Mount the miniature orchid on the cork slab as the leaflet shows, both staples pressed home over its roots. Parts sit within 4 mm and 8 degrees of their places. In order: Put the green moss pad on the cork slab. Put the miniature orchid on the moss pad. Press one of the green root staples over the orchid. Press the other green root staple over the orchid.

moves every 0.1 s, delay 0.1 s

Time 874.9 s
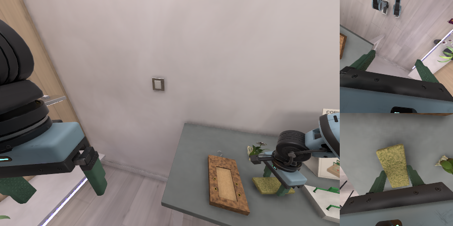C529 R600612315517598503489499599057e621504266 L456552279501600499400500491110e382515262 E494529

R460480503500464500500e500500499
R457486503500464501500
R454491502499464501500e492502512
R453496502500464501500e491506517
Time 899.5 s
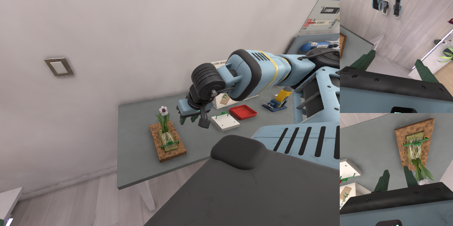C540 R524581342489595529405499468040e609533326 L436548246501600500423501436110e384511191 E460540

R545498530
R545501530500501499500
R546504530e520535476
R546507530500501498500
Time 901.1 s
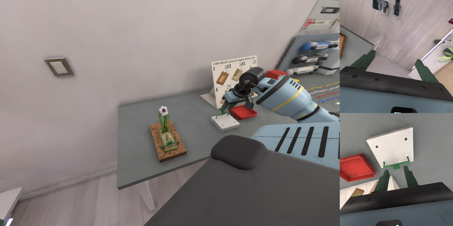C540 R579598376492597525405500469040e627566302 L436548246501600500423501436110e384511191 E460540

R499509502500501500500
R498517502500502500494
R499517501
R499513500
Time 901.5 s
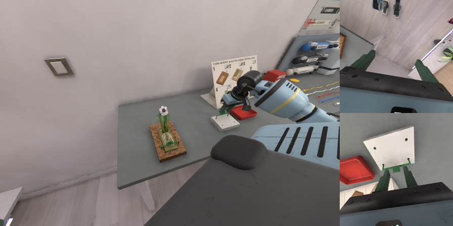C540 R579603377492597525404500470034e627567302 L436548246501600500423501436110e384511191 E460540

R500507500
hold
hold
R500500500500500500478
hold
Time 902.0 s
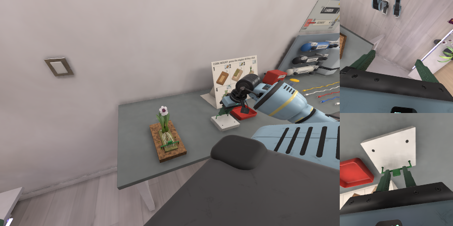C540 R579605377492597525404500470034e627567302 L436548246501600500423501436110e384511191 E460540

hold
hold
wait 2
R500496500500500500490
R500491500
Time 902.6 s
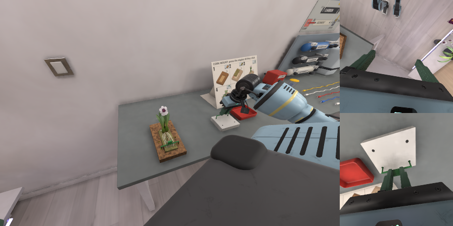C540 R579605377492597525404500470019e627567302 L436548246501600500423501436110e384511191 E460540

R500485500
R498480499
R487476493
R475475485
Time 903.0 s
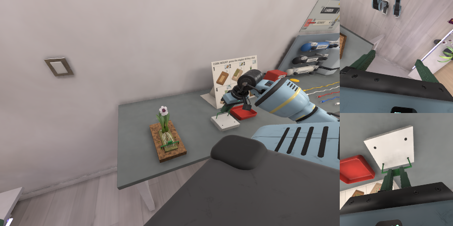C540 R578598376492596525404500470019e626565304 L436548246501600500423500436110e384511191 E460540

R467475478500500500500
R462476474500499501500
R459478473
R457481472500499501500
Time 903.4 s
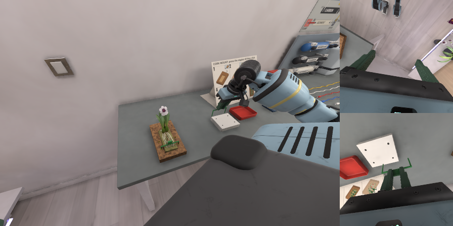C540 R563587367492596526405500470019e624560309 L436548246501600500423500436110e384511191 E460540

R456484472
R455486471
R454488472500500501500
R454491472
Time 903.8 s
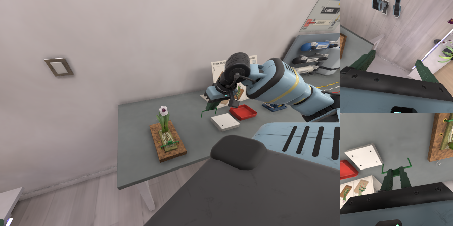C540 R544580355492596527405500470019e618547319 L436548246501600500423500436110e384511191 E460540

R453495473500499501500
R452498474e468455524
R452504475500499502500e460460523
R451511477e454462522
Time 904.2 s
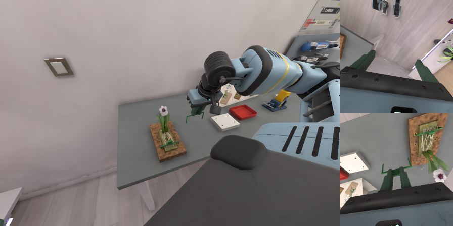C540 R524578344491595528405500469019e604528329 L436548246501600500423500436110e384511191 E460540

R453519481e449470521
R456527485500499501500e448481520
R463532492
R471534498
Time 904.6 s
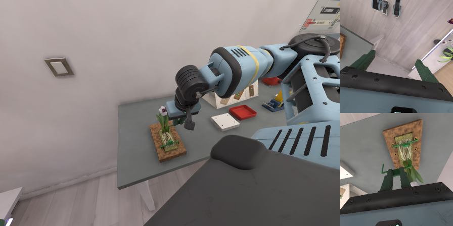C540 R505587337490595529405500468019e582519337 L436548247501600500423500436110e384511191 E460540

R481529501
R490520502
R496509502
R499503501
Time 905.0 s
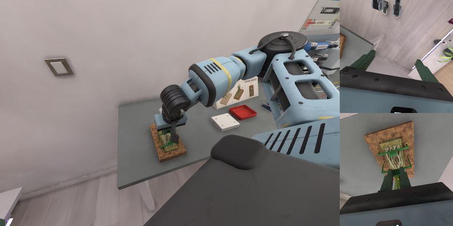C540 R498598337489595529405499468019e574520340 L436549246501600500423500436110e384511191 E460540

hold
hold
R500502500501500501500
R500504500502500501500
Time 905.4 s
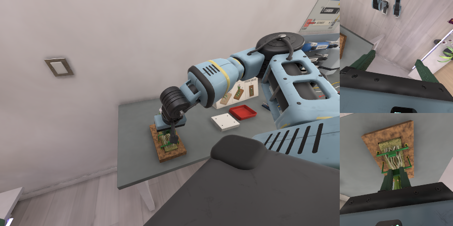C540 R498598337488595530405498468019e574520340 L436549247501600500423501436110e384511191 E460540

R500506500
R500507500
R500508500
R500509500
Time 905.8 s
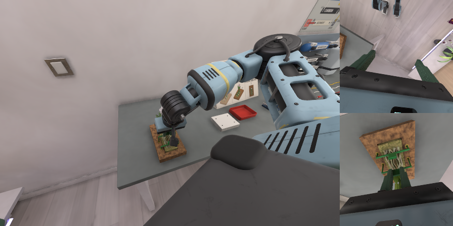C540 R498601337488594531405499468019e573521341 L436549247501600500423501436110e384511191 E460540

R500506499
hold
R500500500
hold
R500501500
R500504500
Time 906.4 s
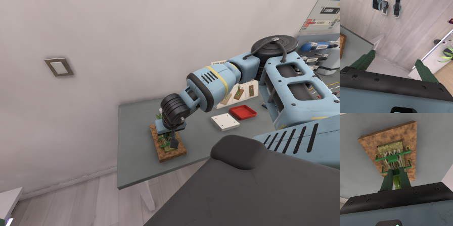C540 R498603337488594531405498468019e573522341 L436549247501600500423501436110e384511191 E460540

R500509500
R500512500
R500512500
R501515500
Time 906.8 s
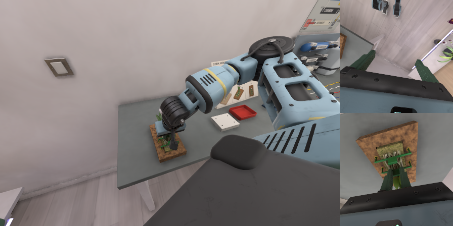C540 R498605338488594532405499468019e571522342 L436549247501600500423501436110e384511191 E460540

R500517500498500500500e498511503
R501518500
R501517500
R501510500
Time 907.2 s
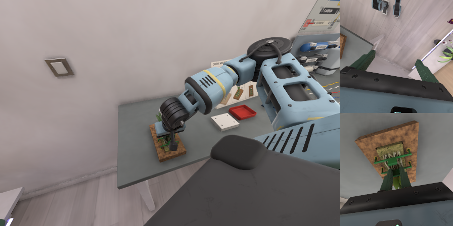C540 R497605338488593534405499468019e571523342 L436548247501600500423501436110e384511192 E460540

R501503500
R501499500
R501497500
R501497500
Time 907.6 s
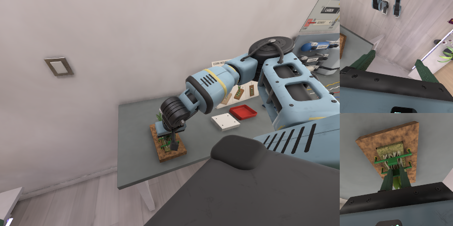C540 R498604337488594531405499468019e572522341 L436548246501600500423501436110e384511191 E460540

R500498500
hold
hold
hold
R500501500
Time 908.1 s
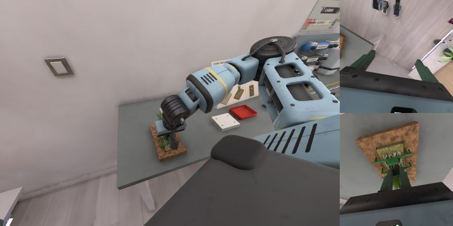C540 R498604337488595530405499468019e572522341 L436548246501600500423501436110e384511191 E460540

R500502500500500500515
hold
hold
hold
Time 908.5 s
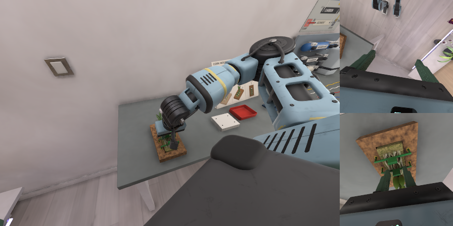C540 R498604337488594531405499468034e572522341 L436548246501600500423501436110e384511191 E460540

R500499500500500500511
R500494499
R501486497500500500515
R503473492
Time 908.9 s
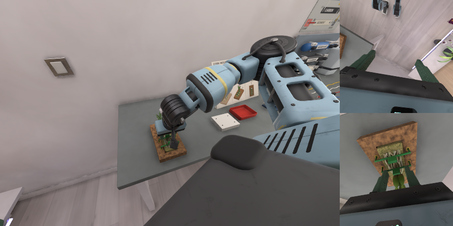C540 R498602337488594531405499468059e573521341 L436548246501600500423501436110e384511191 E460540

R505463485500500500516e511485493
R508459476e510482491
R511462470500500499511e508482491
R510471473
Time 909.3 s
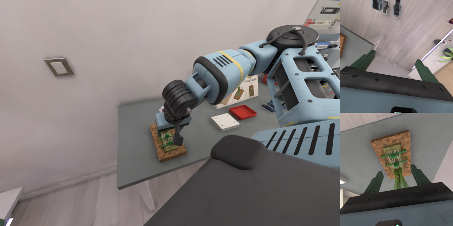C540 R501585327488594531405499468085e577514337 L436548246501600500423501436110e384511191 E460540

R507482480
R504492489500500500500
hold
R500500500
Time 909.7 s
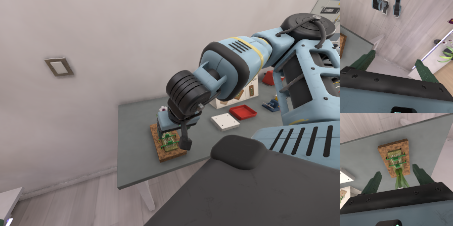C540 R503580322488594531405499468085e578511335 L436548246501600500423501436110e384511191 E460540

hold
hold
hold
hold
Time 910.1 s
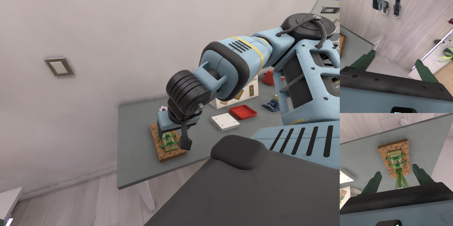C540 R503580322488594531405499468085e578511336 L436548246501600500423501436110e384511191 E460540

hold
hold
hold
hold
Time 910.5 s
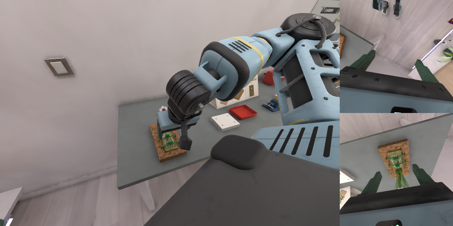C540 R503580322488594531405499468085e578511336 L436548246501600500423501436110e384511191 E460540

done
